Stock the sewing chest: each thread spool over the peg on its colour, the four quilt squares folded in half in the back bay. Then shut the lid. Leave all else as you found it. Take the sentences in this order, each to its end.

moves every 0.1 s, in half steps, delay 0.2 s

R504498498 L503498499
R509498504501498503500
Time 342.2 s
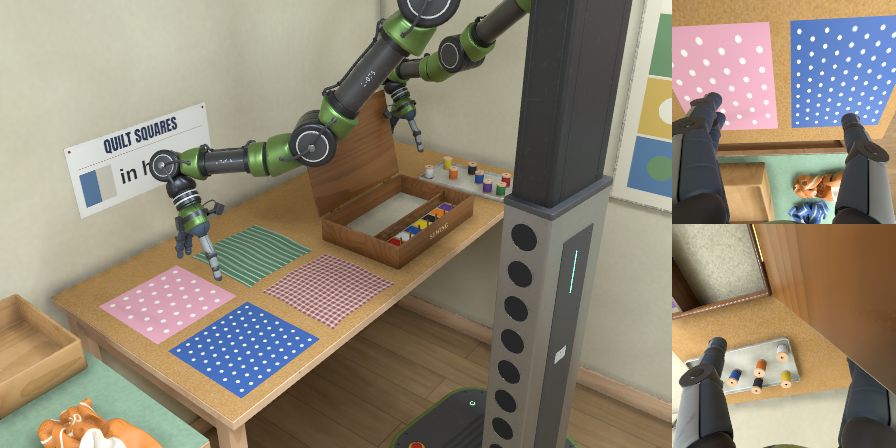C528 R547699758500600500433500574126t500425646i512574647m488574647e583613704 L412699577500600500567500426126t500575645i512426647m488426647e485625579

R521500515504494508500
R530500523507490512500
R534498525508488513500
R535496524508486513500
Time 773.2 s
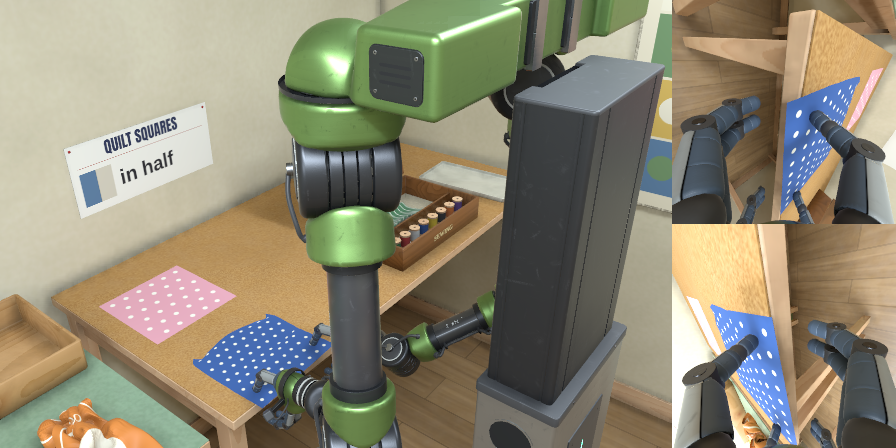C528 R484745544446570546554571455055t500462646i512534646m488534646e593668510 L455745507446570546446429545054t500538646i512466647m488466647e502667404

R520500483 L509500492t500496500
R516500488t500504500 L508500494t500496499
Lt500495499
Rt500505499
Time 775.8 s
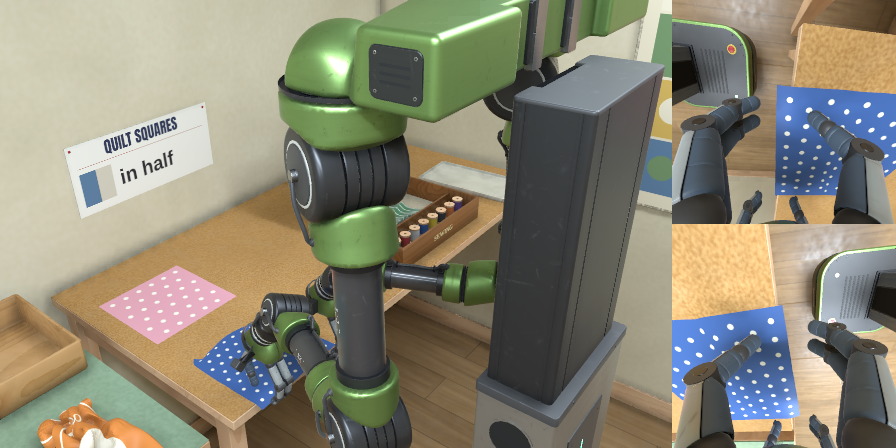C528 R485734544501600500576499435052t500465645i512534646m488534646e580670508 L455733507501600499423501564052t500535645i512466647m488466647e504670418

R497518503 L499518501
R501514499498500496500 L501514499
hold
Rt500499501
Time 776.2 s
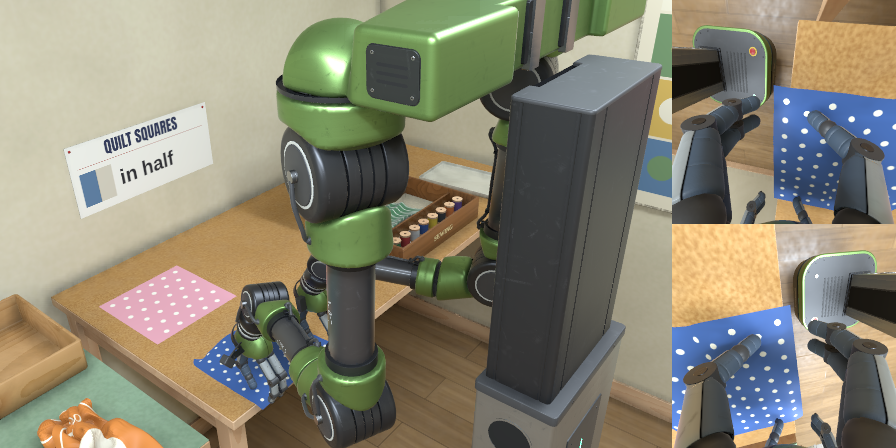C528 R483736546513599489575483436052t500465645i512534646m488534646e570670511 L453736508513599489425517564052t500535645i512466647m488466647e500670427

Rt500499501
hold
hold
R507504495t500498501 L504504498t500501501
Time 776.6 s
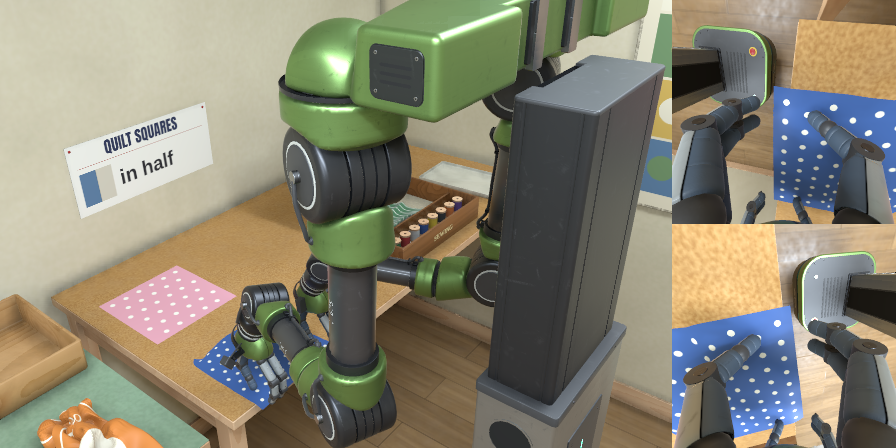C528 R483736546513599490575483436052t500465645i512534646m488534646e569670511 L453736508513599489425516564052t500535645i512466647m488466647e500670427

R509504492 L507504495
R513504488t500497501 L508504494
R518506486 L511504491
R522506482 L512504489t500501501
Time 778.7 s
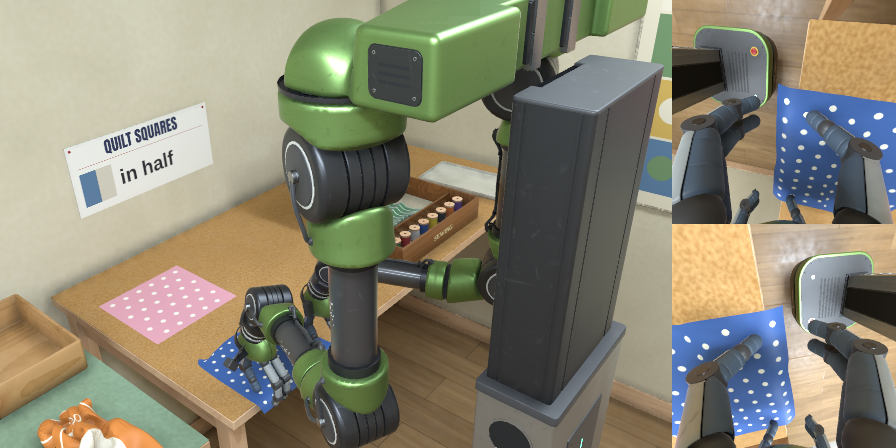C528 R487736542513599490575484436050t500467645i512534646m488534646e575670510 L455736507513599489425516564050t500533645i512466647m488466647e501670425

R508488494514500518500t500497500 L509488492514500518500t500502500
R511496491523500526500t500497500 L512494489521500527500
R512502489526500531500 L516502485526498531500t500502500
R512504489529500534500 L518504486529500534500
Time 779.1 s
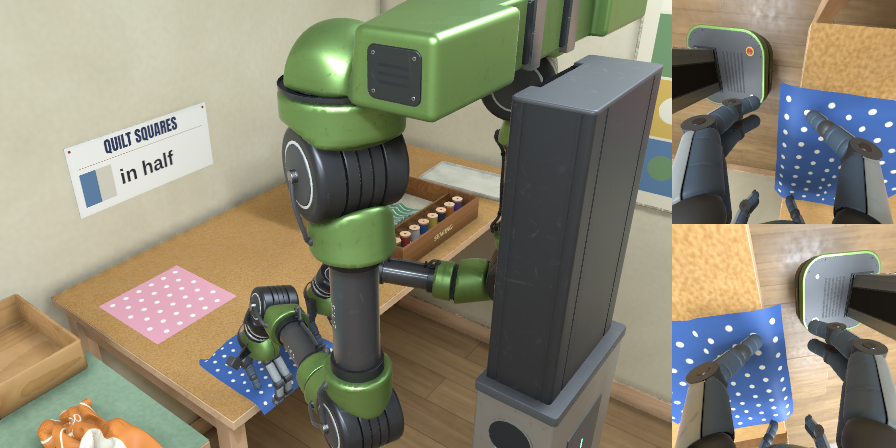C528 R488734542507600494576490436051t500466645i512534646m488534646e578670508 L456734506507600494424510564051t500534645i512466647m488466647e502670421

R511508491530500535500 L513508488530500535500
R508510494530500535500 L509510492530500535500
R504514496529500537500 L507512495530500535500
R503516497529498537500 L505516497530502535500
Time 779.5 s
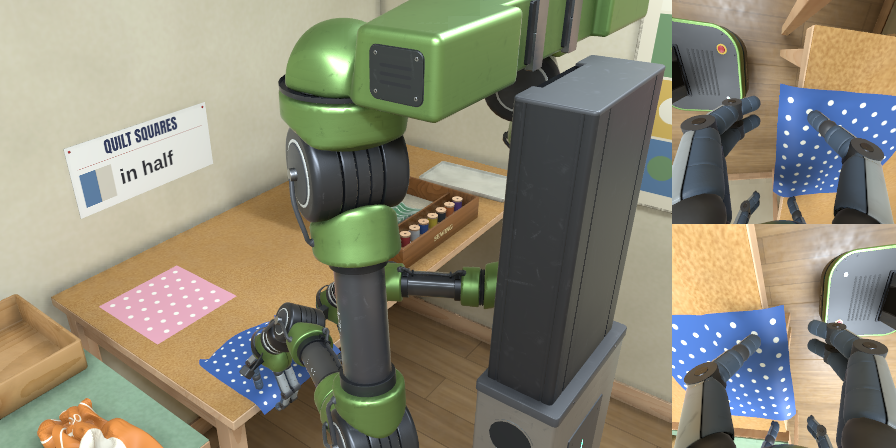C528 R489735541489599510575515436052t500465645i512534646m488534646e590668507 L458735504488599509424485563052t500535645i512466647m488466647e506668409

R503520497529498537500 L504520498530502535500
R503522497530498535500 L503522500530502535500
R500522497530498535500 L503522500530502535500
R499520499529498537500 L500520503530502535500
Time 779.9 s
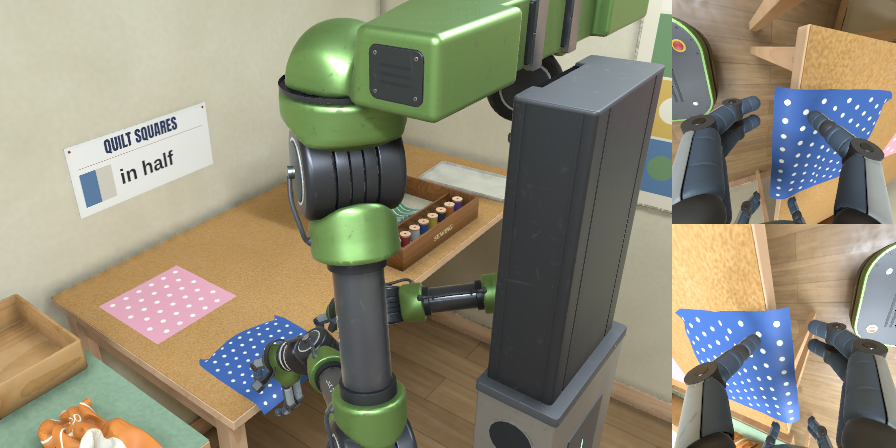C528 R489737541471592526570539440052t500465645i512534646m488534646e599666508 L458737504470592525429461559052t500535645i512466647m488466647e506666401

R496518499529498537500 L499518504530502535500
R494512500528498535500 L498514506530500532500
R488508505523498528500 L494508510526502528500
R481504512515498519500 L484504518
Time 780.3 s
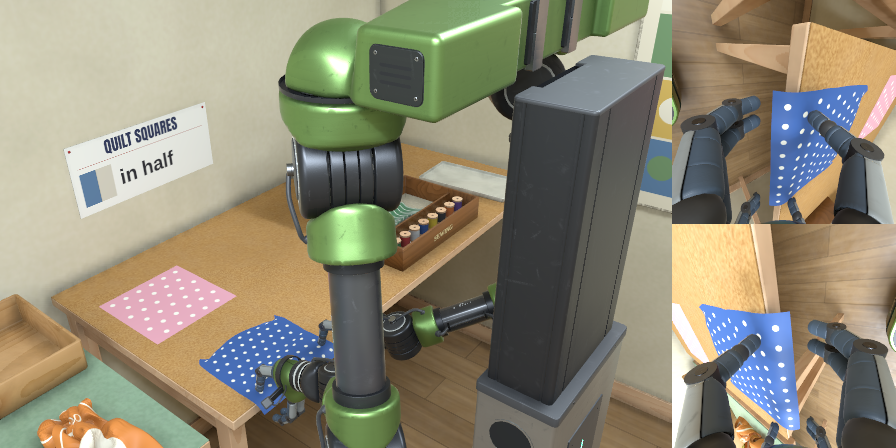C528 R489741541454580540561561449052t500465645i512534646m488534646e601666511 L457740505453580538439439551052t500535645i512466647m488466647e503666399

R473500519 L477500523
R473500521 L474500523
R477500520 L478500518
R487500512
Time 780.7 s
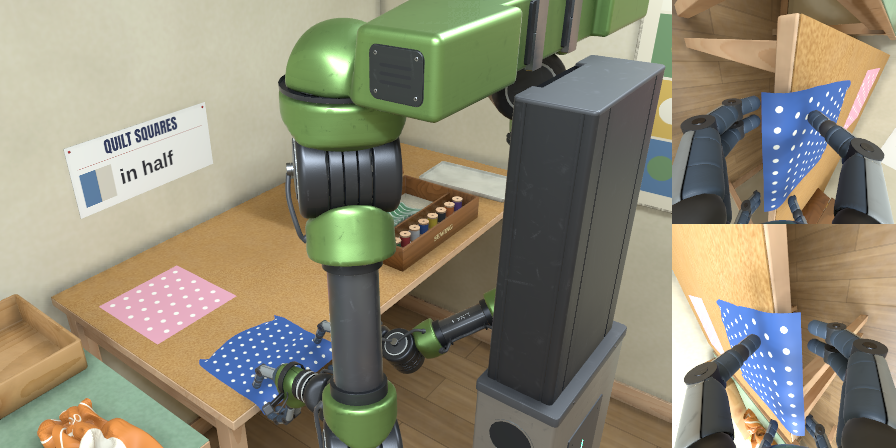C528 R485741544446571546554571455052t500465645i512534646m488534646e597667511 L455741507446571546446429546052t500535645i512466647m488466647e502667402

L493498505
R499498501
hold
hold
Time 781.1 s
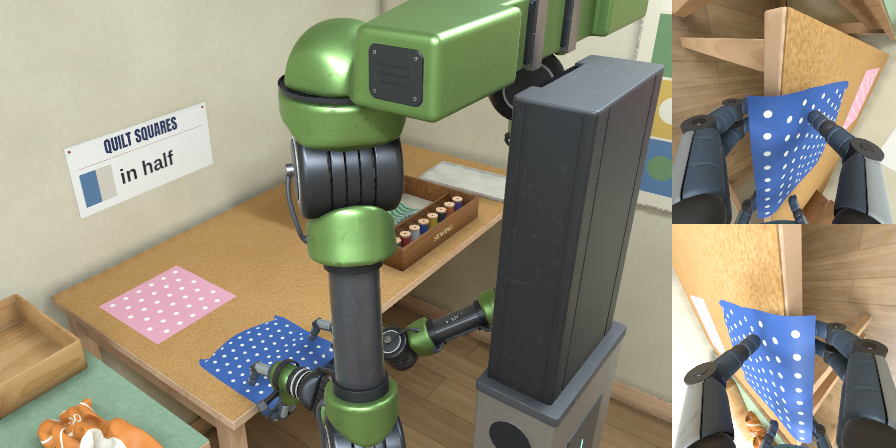C528 R483741546446571546554571455052t500465645i512534646m488534646e595667510 L452741509446571546446429546052t500535645i512466647m488466647e503667404

L500500500
hold
Rt500505500i500495500m500495500 Lt500495500i500505500m500505500
R503498497 L503496497
R504496496t500505500i500495500 L505494497t500495500i500505500m500505500
R505494494t500505500i500495500m500495500 L507494495t500495500i500505500m500505500
R505492494t500505500i500495500m500495500 L507494495t500495500i500505500m500505500
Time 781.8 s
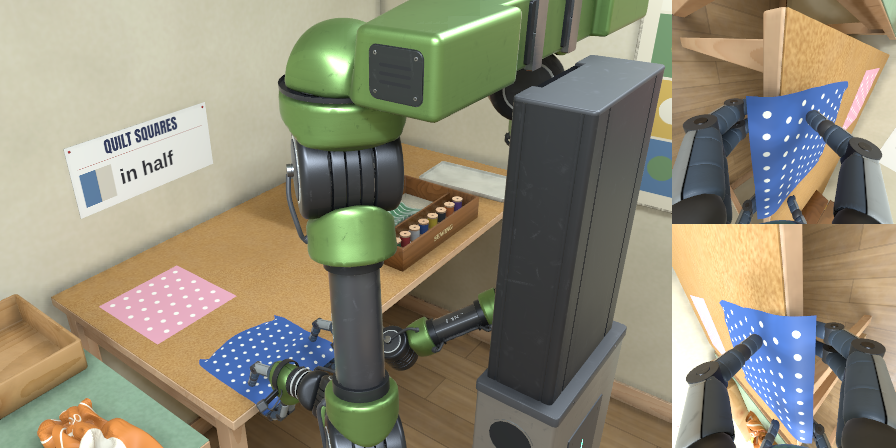C528 R483741546446571546554571455046t500468645i512531646m488531646e595667510 L452741509446571546446429546046t500532645i512469647m488469647e503667404

R505494494t500505500i500495500m500495500 L507494495t500495500i500505500m500505500
R507494495t500505500i500495500m500495500 L507494495t500495500i500505500m500505500
R507494495t500505500i500495500m500495500 L507494495t500495500i500505500m500505500
R507492495t500505500i500495500m500496500 L505494494t500495500i500505500m500505500
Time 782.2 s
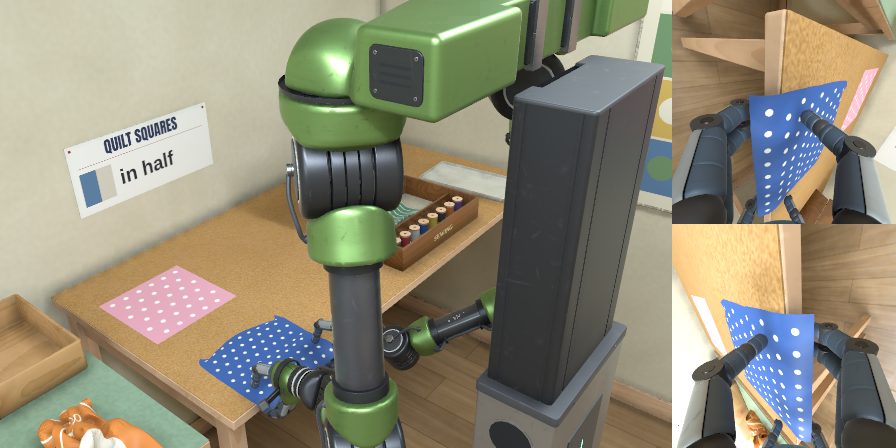C528 R484740545446571546554571455035t500474645i512526646m488526646e596667510 L453740509446571546446429546035t500527645i512475647m488474647e503667403

R505492494t500505500i500495500m500496500 L505494494t500495500i500505500m500505500
R505494494t500505500i500495500m500496500 L505494494t500495500i500505500m500505500
R507494495t500505500i500495500m500496500 L507494495t500495500i500505500m500505500
R507494495t500505500i500495500m500496500 L507494495t500495500i500505500m500505500
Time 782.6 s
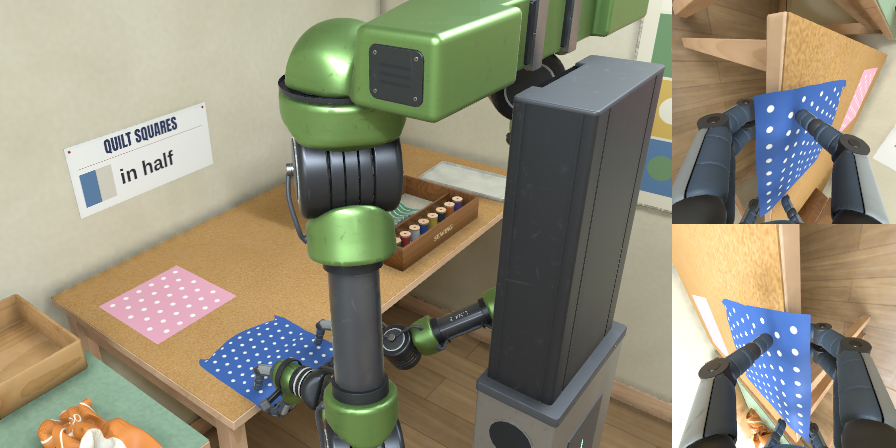C528 R485739544446571546554571455023t500480645i512520646m488521646e597667511 L454739508446571546446429546023t500521645i512480647m488480647e503667402

R507494495t500505500i500495500m500496500 L507494495t500495500i500505500m500505500
R505494494t500505500i500495500m500496500 L505492494t500495500i500505500m500505500
R505494494t500505500i500495500m500495500 L505492494t500495500i500505500m500505500
R505494494t500505500i500495500m500495500 L505494494t500495500i500505500m500506500
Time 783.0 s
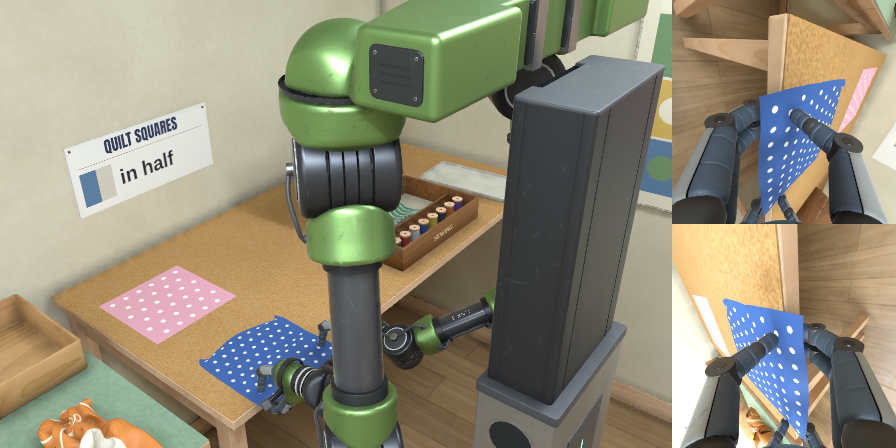C528 R485739543446571546554571455012t500486645i512514647m488516646e598666511 L455739507446571546446429546011t500515645i512486647m488486647e503666401

Rt500505500i500495500m500495500 Lt500495500i500505500m500506500
Rt500505500i500495500m500495500 Lt500495500i500505500m500506500
Rt500505500i500495500m500495500 Lt500495500i500505500m500506500
Rt500506500i500494500m500495500 Lt500494500i500506500m500506500
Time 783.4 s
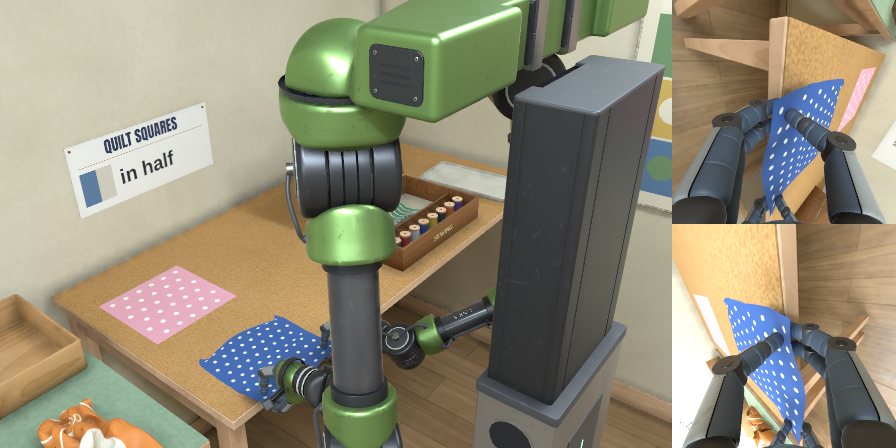C528 R486738543446571546554571455001t500492645i512509647m488511646e599666512 L455738507446571546446429546000t500509646i512492647m488492647e502666399

Rt500502499i500493499m500493499 Lt500498499i500507499m500506499
Ri500492498m500492499 Lt500491496i500508497m500509496
Ri500495498m500492499 Lt500482491i500514493m500516493
Rt500508497i500494497m500495498 Lt500475486i500519490m500520489
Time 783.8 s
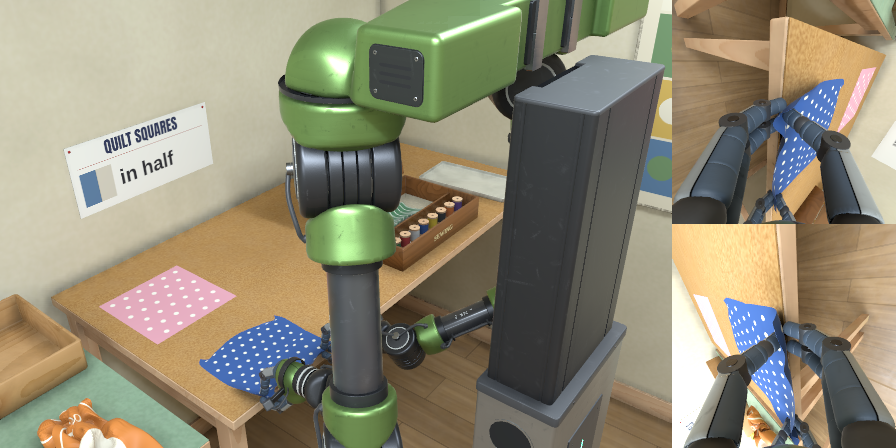C528 R486738543446571546554571455000t500492647i512508649m488509648e599666512 L456738507446571546446429546000t500507647i512494648m488495649e502666399

Rt500517492i500488494m500490494
Rt500524488i500482491m500485491
Rt500527485i500479489m500482490 Li500516491
hold
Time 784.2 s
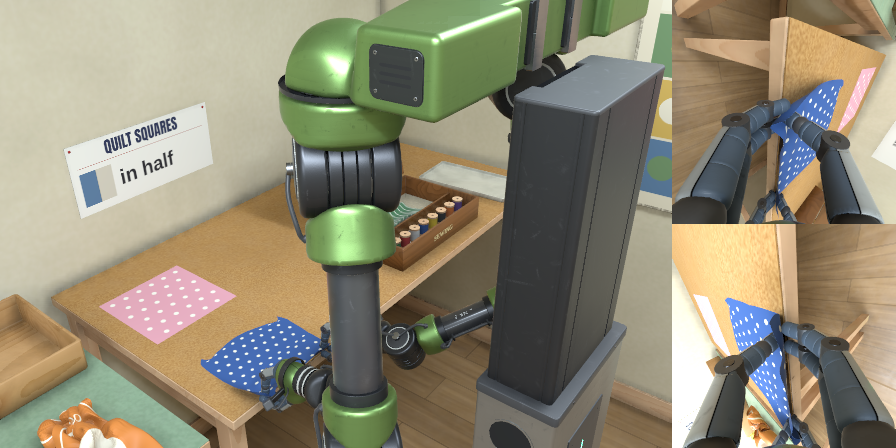C528 R486738543446571546554571455000t500491647i512506648m488507648e599666512 L456738506446571546446429546000t500504646i512498647m488496648e502666399

hold
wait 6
R499488501 L500486503
R496474502499500499500 L498474506499500499500
R490454505497500497500 L492454512498500496500
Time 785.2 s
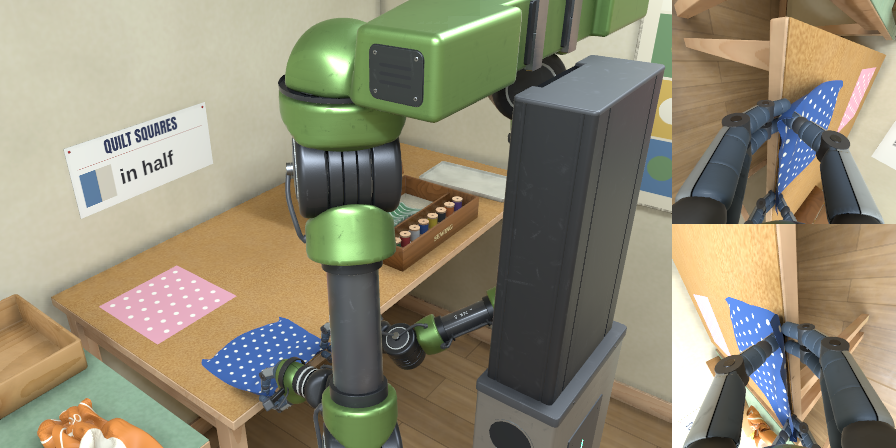C528 R486738543446571546554571455000t500491647i512506648m488507648e599666512 L456738507446571546446429546000t500504646i512498646m488496648e502666399

R485440508496500496500 L487440515497500495500
R480432514495500493500 L480432520495500493500
R476430518494500492500 L476430521493500493500
R473428521494500492500 L473428524493500493500
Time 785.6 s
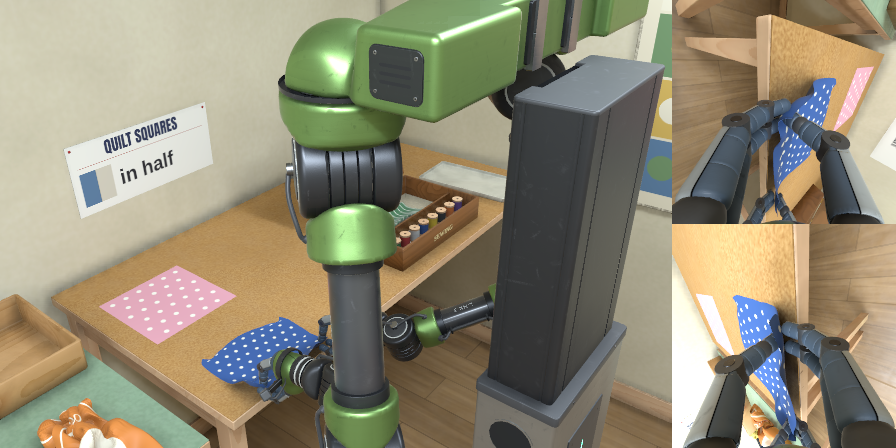C528 R485732543447572545555569454000t500491647i512506648m488507648e601665511 L454732508447572545445431546000t500504646i512498646m488496648e503666398

R472428523493500493500 L472428523494500492500
R472428523493500493500 L472428523494500492500
R473428524494500492500 L473428521494500492500
R474426523492500491500 L474428523492500491500
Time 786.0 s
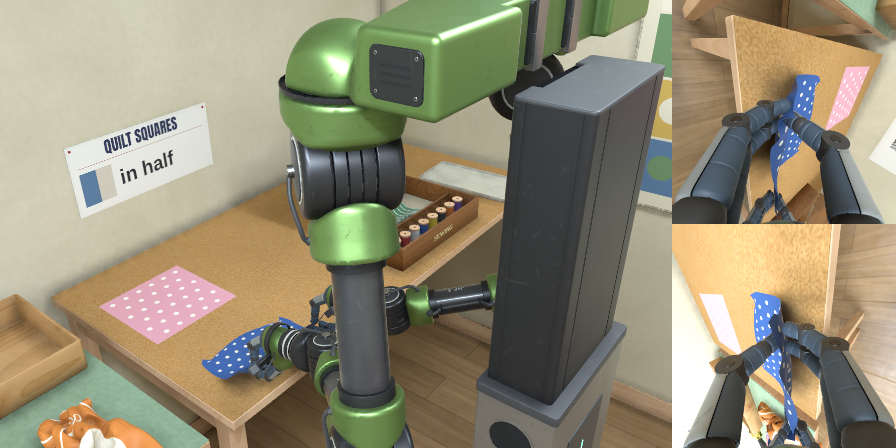C528 R481721546451576542558565451000t500491647i512506648m488507648e601665509 L450721512450576542442435549000t500504646i512498646m488496648e506666399

R474426523491500489500 L476426521492500491500
R474426520491500489500 L476426521491500489500
R474426520491498489500 L476426521490500491500
R476426518491498489500 L477426520491502489500
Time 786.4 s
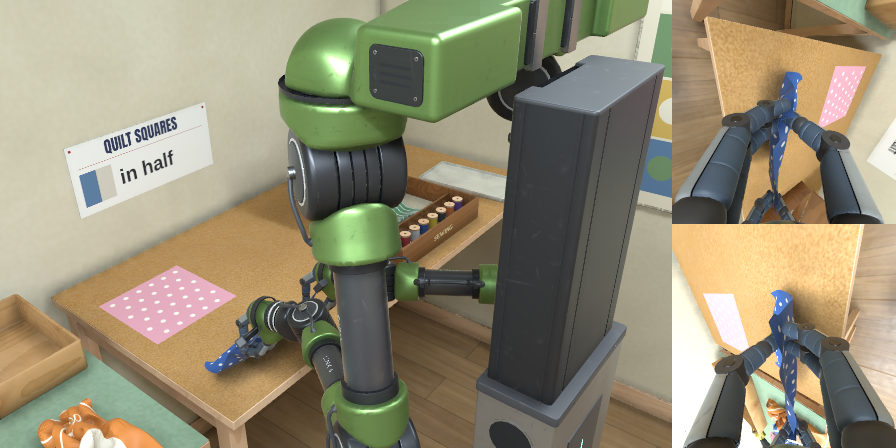C528 R477710550455580539561560448000t500491647i512506648m488507648e598666507 L446710515454580539438440551000t500504646i512498646m488496647e507667402

R477424517491500489500 L478424518491502489500
R482424514491500489500 L482424514491500489500
R489424509492500488500 L488424511491500489500
R495424506492500488500 L495424506491500489500
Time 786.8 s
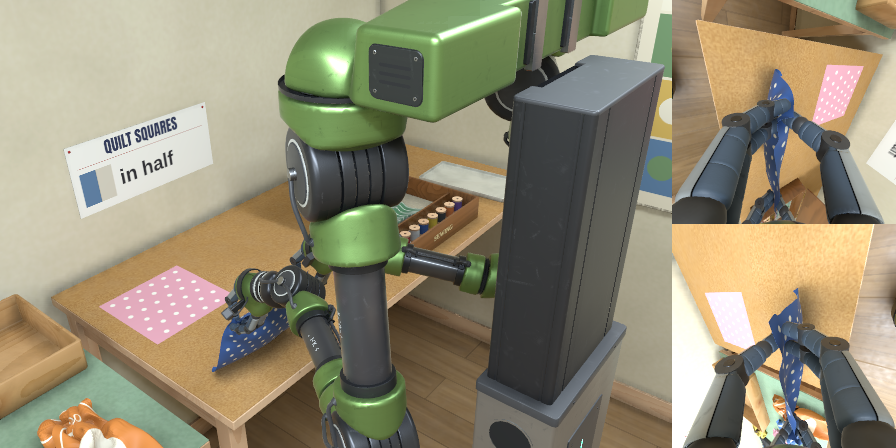C528 R473698554459585534564553445000t500491647i512506648m488508648e591668506 L442698518459585535435447554000t500504646i512499646m488496647e506668409

R499422501492500491500t500526486 L499422501490502491500
R500422500492498491500 L500422500491502492500
R500422497492500491500 L501422499491500492500
R501422499492500491500 L501420499492500491500
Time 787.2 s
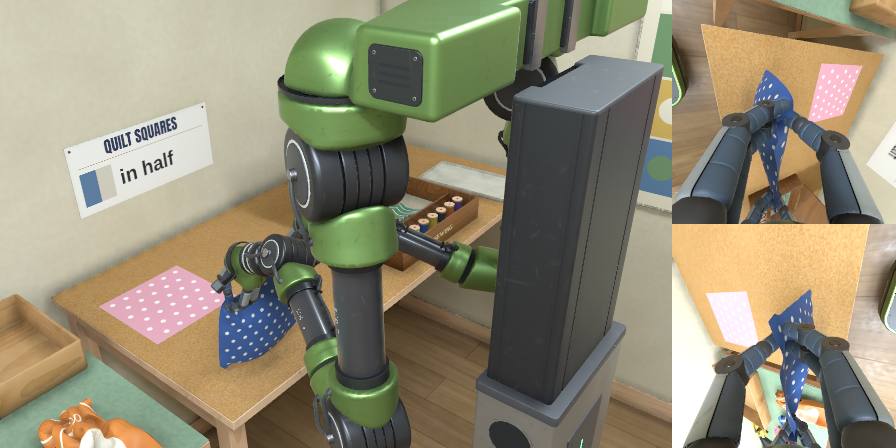C528 R471686555465589530567547443000t500491647i512506648m488508648e583669508 L440686520465589530432454557000t500504646i512499646m488497647e504670417

R501420499492500491500 L501420499492500491500
R501420499492500491500 L501420499492500491500
R501422499494500492500 L501422499494500492500
R501432499494500492500 L500432500494500492500
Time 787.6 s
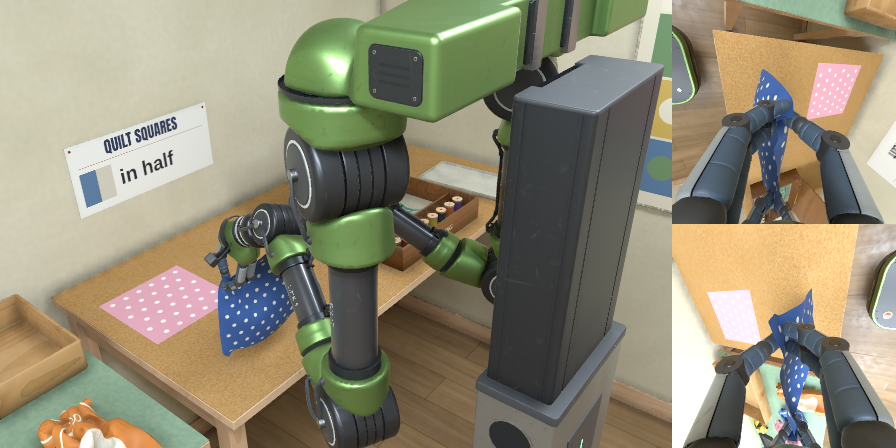C528 R471674555469591526570541441000t500491647i512506648m488508648e574670510 L440674520469591526430459559000t500504646i512499646m488497647e501670425

R501446499 L501446499
R501464499 L501466499
R501480499499500499500
L503492497499500499500
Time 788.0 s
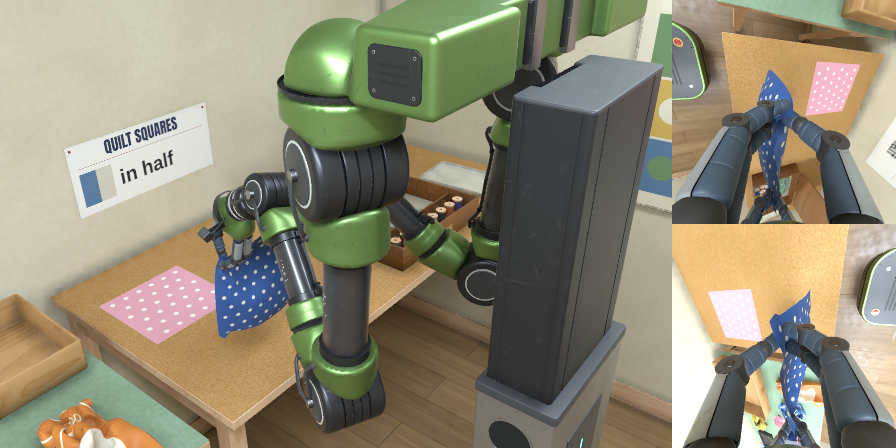C528 R471663555473593523571535440000t500491647i512506648m488508648e564670513 L440663520473593523428465560000t500504646i512499646m488497647e496670434

hold
hold
R501500499
hold
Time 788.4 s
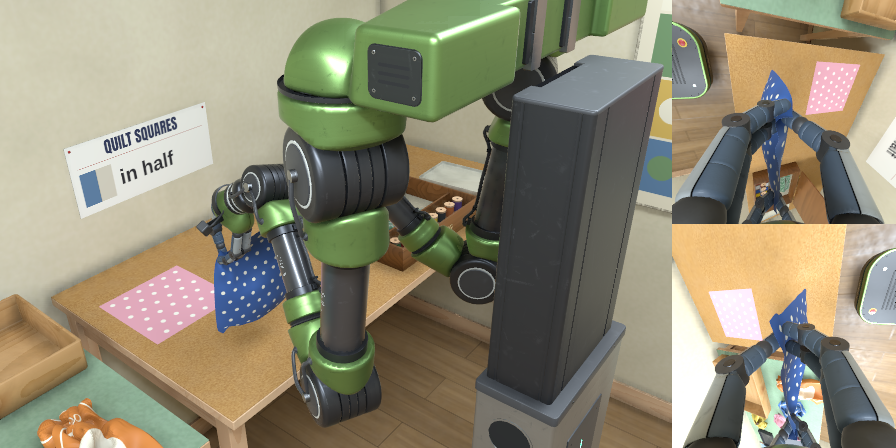C528 R471660555474594523572535439000t500491647i512506648m488508648e562670513 L440660520474594522428466561000t500504646i512499646m488497647e495670436

hold
hold
hold
B501496500
B503490500
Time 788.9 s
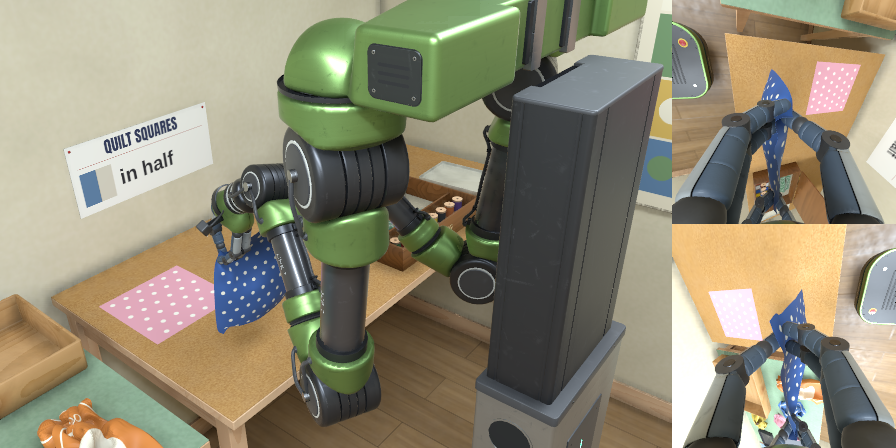C528 R471660555474594523572535439000t500491647i512506648m488508648e562670513 L440660520474594522428466561000t500504646i512499646m488497647e495670437

L503498503 B505483500
B506477500
B508471500
B510465500
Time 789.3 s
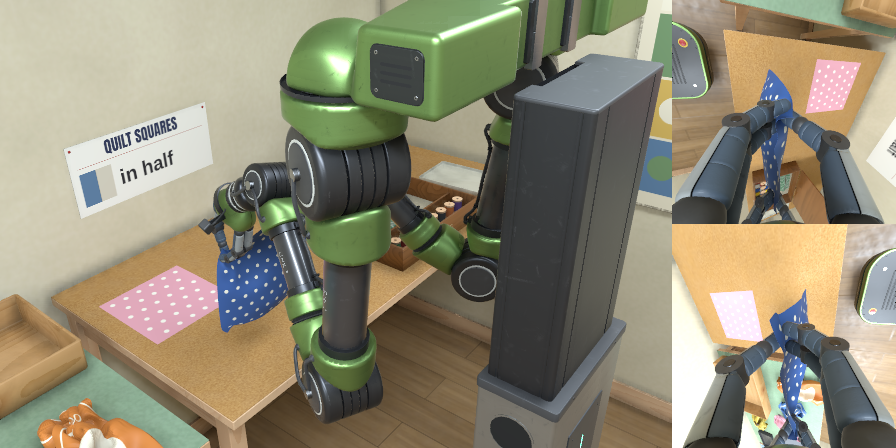C528 R472660557474594523572535440000t500492647i512506648m488508648e563670517 L442660522474594523428466560000t500504646i512499646m488497647e497670440

B511459500
B512455500
B514451500
B515446499
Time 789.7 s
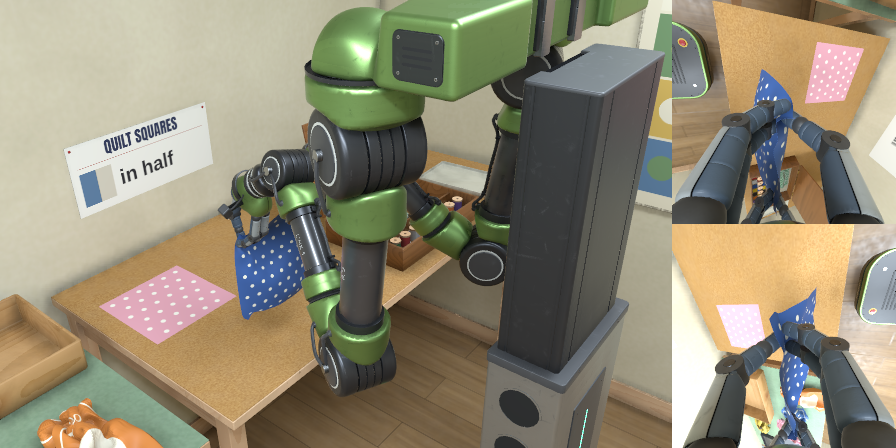C528 R479660572474594523572535440000t500492647i512506648m488508648e570670531 L448660537474594522428466561000t500504646i512499646m488497647e503669454

B516442499
B517438500
B518436500
Rm500480490 B518433500
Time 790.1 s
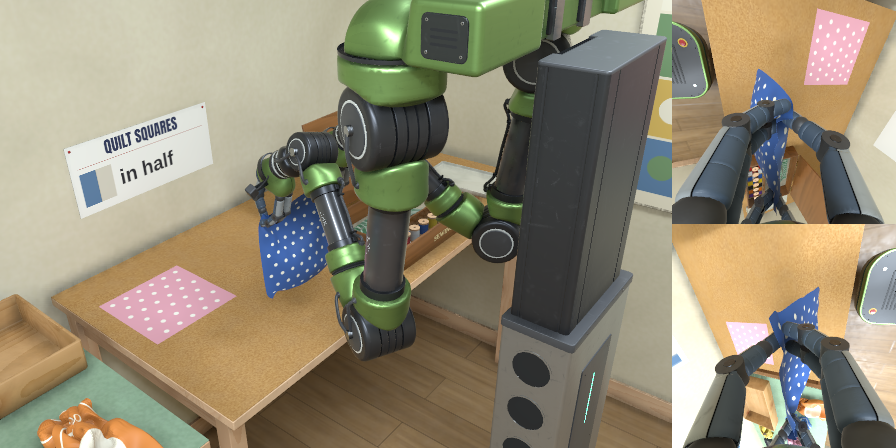C528 R489660594474594523572535439000t500492647i512506648m488508648e580670552 L459660559474594523428466561000t500504646i512499646m488497647e513669476

B519432500
B519430500
B519430499
B519430500
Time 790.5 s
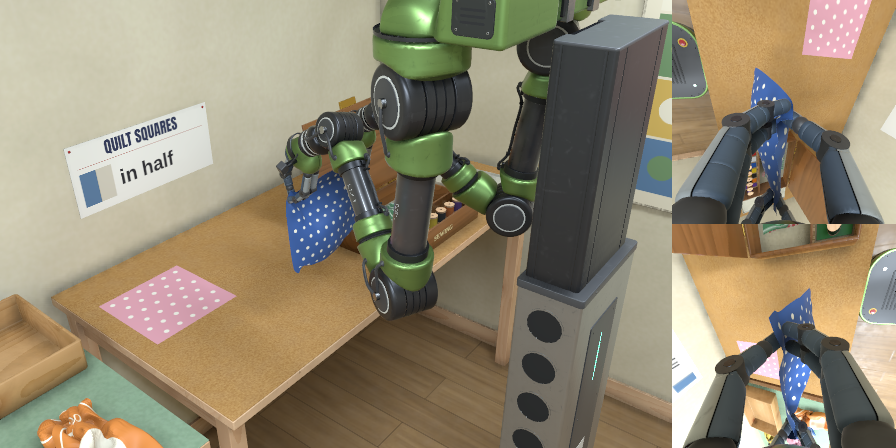C528 R502660621474594523572535439000t500492647i512506648m488508648e593670580 L472660586474594522428466561000t500504646i512499646m488497647e526669503

B519430500
B519431500
B519433499
B518435500
